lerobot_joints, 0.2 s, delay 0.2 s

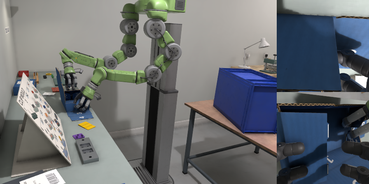R joints 0 -1 47 62 89 -134 -32, 514 -45 89, -4 60 -80, -5 80 60, 47, tips 19 -31 129, 18 32 130, -18 32 131, -18 -30 130. L joints -18 -43 68 70 5 -71 -44, 512 118 16, 59 5 -80, -8 100 0, 0, tips 19 7 129, 18 -5 129, -18 -7 129, -18 8 129. Torso joints 825. Base. Camera 682 1350 505, -40 -87 -29, -92 40 5
{"right_j1.pos": -0.3, "right_j2.pos": -1.2, "right_j3.pos": 46.8, "right_j4.pos": 62.0, "right_j5.pos": 88.7, "right_j6.pos": -134.4, "right_j7.pos": -32.0, "right_grip.pos": 37, "right_thumb_x.pos": 18.8, "right_thumb_y.pos": -30.5, "right_thumb_z.pos": 129.4, "right_index_x.pos": 18.4, "right_index_y.pos": 32.3, "right_index_z.pos": 130.4, "right_middle_x.pos": -18.4, "right_middle_y.pos": 32.0, "right_middle_z.pos": 130.7, "right_ring_x.pos": -18.4, "right_ring_y.pos": -29.7, "right_ring_z.pos": 129.8, "left_j1.pos": -17.8, "left_j2.pos": -42.7, "left_j3.pos": 67.6, "left_j4.pos": 69.5, "left_j5.pos": 4.9, "left_j6.pos": -71.5, "left_j7.pos": -44.3, "left_grip.pos": 0, "left_thumb_x.pos": 19.1, "left_thumb_y.pos": 7.4, "left_thumb_z.pos": 129.4, "left_index_x.pos": 18.4, "left_index_y.pos": -5.2, "left_index_z.pos": 129.3, "left_middle_x.pos": -18.4, "left_middle_y.pos": -7.1, "left_middle_z.pos": 129.2, "left_ring_x.pos": -18.4, "left_ring_y.pos": 7.8, "left_ring_z.pos": 129.1, "t1.pos": 825.5, "forward.pos": 0.0, "left.pos": 0.0, "turn_left.pos": 0.0}

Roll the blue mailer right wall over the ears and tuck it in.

{"right_j1.pos": 3.6, "right_j2.pos": -0.8, "right_j3.pos": 46.2, "right_j4.pos": 59.8, "right_j5.pos": 92.5, "right_j6.pos": -134.7, "right_j7.pos": -35.5, "right_grip.pos": 38, "right_thumb_x.pos": 17.7, "right_thumb_y.pos": -32.6, "right_thumb_z.pos": 131.2, "right_index_x.pos": 18.4, "right_index_y.pos": 32.1, "right_index_z.pos": 130.8, "right_middle_x.pos": -18.4, "right_middle_y.pos": 32.6, "right_middle_z.pos": 130.8, "right_ring_x.pos": -18.4, "right_ring_y.pos": -32.8, "right_ring_z.pos": 131.8, "left_j1.pos": -17.8, "left_j2.pos": -42.1, "left_j3.pos": 67.2, "left_j4.pos": 68.7, "left_j5.pos": 5.1, "left_j6.pos": -71.6, "left_j7.pos": -44.5, "left_grip.pos": 0, "left_thumb_x.pos": 18.8, "left_thumb_y.pos": -6.7, "left_thumb_z.pos": 119.6, "left_index_x.pos": 18.4, "left_index_y.pos": 16.5, "left_index_z.pos": 112.8, "left_middle_x.pos": -18.4, "left_middle_y.pos": 17.7, "left_middle_z.pos": 110.1, "left_ring_x.pos": -18.4, "left_ring_y.pos": -16.6, "left_ring_z.pos": 111.2, "t1.pos": 824.8, "forward.pos": 0.0, "left.pos": 0.0, "turn_left.pos": 0.0}
